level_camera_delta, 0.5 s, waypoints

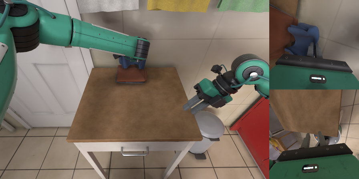R 205 395 292, -51 86 -1, 86 51 1, 30. L -26 353 658, -23 46 86, -11 -89 45, 6. Base. Head 0 45. Camera 1303, 0 71 70, 100 0 0

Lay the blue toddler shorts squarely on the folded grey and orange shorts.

R500500500 L495558412502522500499 B500500500
